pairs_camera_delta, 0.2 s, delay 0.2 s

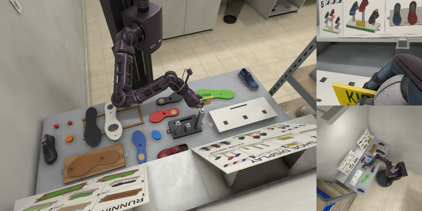R 221 -23 818, 74 14 65, 27 84 -48, 2, tips 13 29 105, 18 43 106, 3 44 105, -10 43 103, -23 43 92. Base. Camera 1640, -4 -54 -84

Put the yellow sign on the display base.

position x=+96 y=-19 z=-8 rotation rx=+6.4 ry=-2.9 rz=+1.5 grip=-2 thumb thumb_x=+1 thumb_y=+12 thumb_z=-4 index index_x=-1 index_y=-5 index_z=-2 middle middle_x=+0 middle_y=-1 middle_z=+0 ring ring_x=+0 ring_y=-2 ring_z=-1 little little_x=+0 little_y=+0 little_z=+0 | base forward=+0 left=+0 turn_left=+0.0
